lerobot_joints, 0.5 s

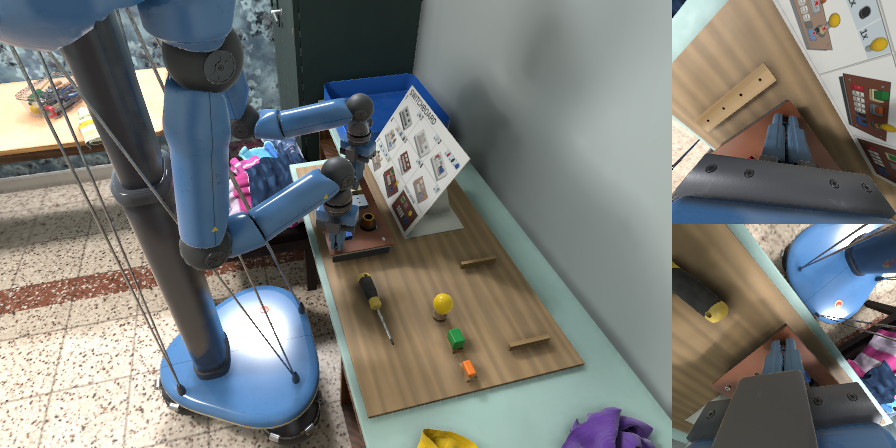R joints -22 -18 120 0 -102 142, 303 -125 866, 0 0 -100, -86 50 0, 8. L joints -12 1 102 0 -103 -125, 431 139 867, 0 0 -100, 68 -73 0, 7. Torso joints 753. Base. Camera 111 -872 1681, 18 70 -69, 97 -24 0
{"right_j1.pos": -22.2, "right_j2.pos": -17.9, "right_j3.pos": 119.7, "right_j4.pos": 0.0, "right_j5.pos": -101.9, "right_j6.pos": 142.3, "right_grip.pos": 8, "left_j1.pos": -12.2, "left_j2.pos": 0.9, "left_j3.pos": 101.9, "left_j4.pos": 0.2, "left_j5.pos": -103.1, "left_j6.pos": -124.7, "left_grip.pos": 8, "t1.pos": 753.2, "forward.pos": 0.0, "left.pos": 0.0, "turn_left.pos": 0.0}

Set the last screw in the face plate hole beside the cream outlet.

{"right_j1.pos": -22.2, "right_j2.pos": -18.1, "right_j3.pos": 119.5, "right_j4.pos": -0.1, "right_j5.pos": -101.4, "right_j6.pos": 158.5, "right_grip.pos": 24, "left_j1.pos": -12.2, "left_j2.pos": 1.0, "left_j3.pos": 101.5, "left_j4.pos": 0.1, "left_j5.pos": -102.8, "left_j6.pos": -126.4, "left_grip.pos": 24, "t1.pos": 752.9, "forward.pos": 0.0, "left.pos": 0.0, "turn_left.pos": 0.0}
